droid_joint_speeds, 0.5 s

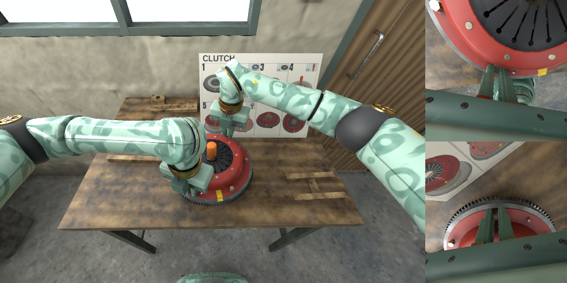R joints 84 13 -80 74 -143 113 43, 547 -52 81, 0 0 -100, -35 -94 0, 9. L joints 81 25 -88 123 113 -116 -67, 350 57 80, 0 0 -100, -38 -93 0, 9. Torso joints 302. Base. Head 0 50. Camera 157 0 513, 64 0 -77, 0 -100 0

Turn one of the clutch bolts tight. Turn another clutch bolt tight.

[0.00, 0.02, -0.01, 0.02, 0.02, -0.02, 0.54, 1.00, -0.06, 0.01, 0.07, 0.00, 0.02, -0.07, -0.56, 1.00, 0.000, 0.000, 0.000, 0.000, 0.00, 0.00]
